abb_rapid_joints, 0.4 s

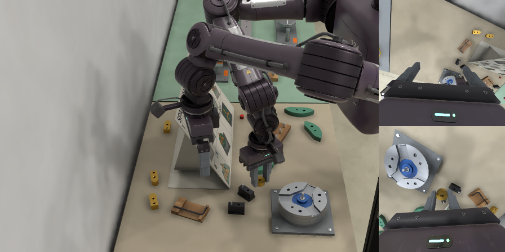R joints 89 19 -116 116 -66 -13 -103, 322 -45 131, 0 0 -100, 95 30 0, 28. L joints 123 19 -116 92 -75 30 160, 506 81 367, 0 0 -100, 0 -100 0, 110. Torso joints 895. Base. Camera 648 1002 1161, -10 -79 -61, -98 17 -5
T_ROB_R: MoveAbsJ [88.8,18.5,-116.2,115.9,-66.1,-12.7,-102.5], vmax, fine, tool0;
T_ROB_R: g_MoveTo 27.8;
T_ROB_L: MoveAbsJ [122.9,19.2,-115.8,91.9,-75.2,30.3,159.5], vmax, fine, tool0;
T_ROB_L: g_MoveTo 110.0;
Set_torso [895.3];
Set_base [0.0,0.0,0.0];

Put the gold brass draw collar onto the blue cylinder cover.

T_ROB_R: MoveAbsJ [88.9,18.3,-116.1,117.3,-66.6,-13.5,-100.9], vmax, fine, tool0;
T_ROB_R: g_MoveTo 0.3;
T_ROB_L: MoveAbsJ [123.6,20.5,-115.0,94.4,-75.3,29.7,160.9], vmax, fine, tool0;
Set_base [-37.1,8.8,-0.2];
